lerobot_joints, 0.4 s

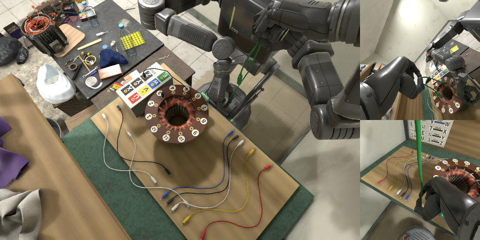R joints 100 7 -90 116 -120 69 -62, 341 174 171, -21 48 -85, 97 17 -14, 1, tips 18 34 107, 18 56 109, 6 43 68, -10 40 59, -21 40 54. L joints 104 41 -26 91 119 -100 -20, 361 175 516, 26 -33 -91, 4 94 -33, 0, tips 18 -40 106, 19 -51 107, 7 -45 63, -10 -43 56, -22 -42 51. Torso joints 261. Base. Camera 687 294 832, -23 -29 -93, -74 67 -2
{"right_j1.pos": 100.2, "right_j2.pos": 7.5, "right_j3.pos": -90.3, "right_j4.pos": 115.6, "right_j5.pos": -120.3, "right_j6.pos": 68.6, "right_j7.pos": -61.8, "right_grip.pos": 1, "right_thumb_x.pos": 18.2, "right_thumb_y.pos": 33.7, "right_thumb_z.pos": 107.1, "right_index_x.pos": 18.5, "right_index_y.pos": 55.8, "right_index_z.pos": 108.5, "right_middle_x.pos": 6.5, "right_middle_y.pos": 43.2, "right_middle_z.pos": 67.6, "right_ring_x.pos": -9.6, "right_ring_y.pos": 39.8, "right_ring_z.pos": 59.5, "right_little_x.pos": -20.9, "right_little_y.pos": 39.6, "right_little_z.pos": 53.9, "left_j1.pos": 103.6, "left_j2.pos": 40.8, "left_j3.pos": -26.5, "left_j4.pos": 91.4, "left_j5.pos": 118.9, "left_j6.pos": -99.9, "left_j7.pos": -19.7, "left_grip.pos": 0, "left_thumb_x.pos": 18.3, "left_thumb_y.pos": -40.3, "left_thumb_z.pos": 106.3, "left_index_x.pos": 19.3, "left_index_y.pos": -50.9, "left_index_z.pos": 107.3, "left_middle_x.pos": 6.8, "left_middle_y.pos": -44.7, "left_middle_z.pos": 62.5, "left_ring_x.pos": -10.0, "left_ring_y.pos": -43.0, "left_ring_z.pos": 55.9, "left_little_x.pos": -21.8, "left_little_y.pos": -41.7, "left_little_z.pos": 51.1, "t1.pos": 260.9, "forward.pos": 0.0, "left.pos": 0.0, "turn_left.pos": 0.0}

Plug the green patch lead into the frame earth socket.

{"right_j1.pos": 105.9, "right_j2.pos": 7.1, "right_j3.pos": -86.3, "right_j4.pos": 117.3, "right_j5.pos": -114.5, "right_j6.pos": 79.9, "right_j7.pos": -51.1, "right_grip.pos": 0, "right_thumb_x.pos": 20.2, "right_thumb_y.pos": 51.9, "right_thumb_z.pos": 95.6, "right_index_x.pos": 22.7, "right_index_y.pos": 38.8, "right_index_z.pos": 96.5, "right_middle_x.pos": 6.6, "right_middle_y.pos": 43.2, "right_middle_z.pos": 64.1, "right_ring_x.pos": -9.6, "right_ring_y.pos": 41.0, "right_ring_z.pos": 56.9, "right_little_x.pos": -21.0, "right_little_y.pos": 40.6, "right_little_z.pos": 51.5, "left_j1.pos": 109.5, "left_j2.pos": 35.3, "left_j3.pos": -28.3, "left_j4.pos": 83.7, "left_j5.pos": 117.8, "left_j6.pos": -102.2, "left_j7.pos": -22.0, "left_grip.pos": 0, "left_thumb_x.pos": 19.7, "left_thumb_y.pos": -57.2, "left_thumb_z.pos": 94.4, "left_index_x.pos": 23.0, "left_index_y.pos": -35.0, "left_index_z.pos": 95.5, "left_middle_x.pos": 6.8, "left_middle_y.pos": -44.7, "left_middle_z.pos": 62.5, "left_ring_x.pos": -10.1, "left_ring_y.pos": -43.3, "left_ring_z.pos": 55.7, "left_little_x.pos": -21.2, "left_little_y.pos": -41.0, "left_little_z.pos": 51.3, "t1.pos": 260.9, "forward.pos": 0.0, "left.pos": 0.1, "turn_left.pos": 0.0}
